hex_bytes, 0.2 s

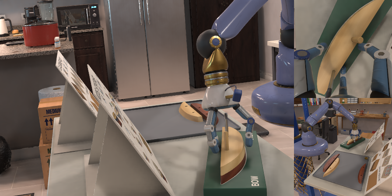R 164 380 1079, 6 97 -26, -98 10 16, 86, tips 0 -53 147, 43 25 146, -43 26 146. Base. Camera 441, -2 22 97, 100 9 0

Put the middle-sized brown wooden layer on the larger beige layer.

8037FB7F380080080065B800800800800800800800800800800800800
